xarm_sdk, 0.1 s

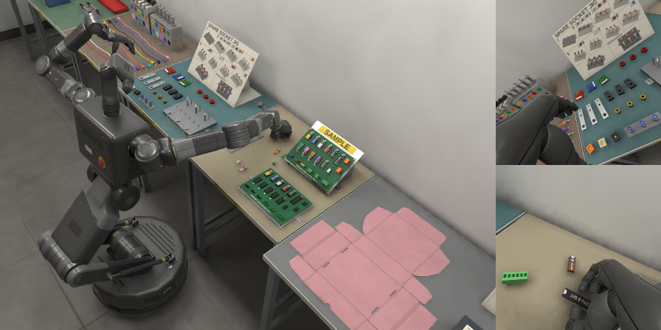R 703 -303 0, 5 21 -98, 97 -24 0, 11, tips 18 28 106, 17 66 108, 6 43 74, -10 40 66, -22 39 60. L 361 432 236, 0 0 -100, -100 0 0, 96, tips 15 12 123, 21 -106 124, 4 -106 125, -13 -107 122, -28 -104 102. Base. Camera -560 -1250 1346, 53 47 -70, 70 -71 5
right.set_servo_cartesian([703.4, -303.4, 0.0, -180.0, -12.3, 75.9])
right.set_gripper_position(99)
right.move_thumb(17.6, 28.4, 106.2)
right.move_index(17.4, 65.7, 107.9)
right.move_middle(6.3, 43.5, 74.3)
right.move_ring(-9.7, 40.1, 66.4)
right.move_little(-21.6, 39.1, 60.0)
left.set_servo_cartesian([361.2, 432.0, 236.3, 180.0, -0.1, -89.9])
left.set_gripper_position(850)
left.move_thumb(15.1, 12.0, 123.1)
left.move_index(21.1, -105.7, 124.2)
left.move_middle(4.0, -106.2, 125.3)
left.move_ring(-12.5, -106.9, 121.5)
left.move_little(-28.1, -104.4, 102.2)
base.move(0.0, 0.0, 0.0)

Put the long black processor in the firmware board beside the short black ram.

right.set_servo_cartesian([703.4, -303.2, 0.7, -180.0, -12.3, 75.9])
right.set_gripper_position(54)
right.move_thumb(17.6, 32.4, 106.2)
right.move_index(18.4, 60.7, 107.9)
right.move_middle(6.3, 43.5, 74.4)
right.move_ring(-9.8, 40.5, 65.8)
right.move_little(-21.1, 39.2, 59.5)
left.set_servo_cartesian([361.2, 432.0, 236.5, 180.1, 0.0, -89.9])
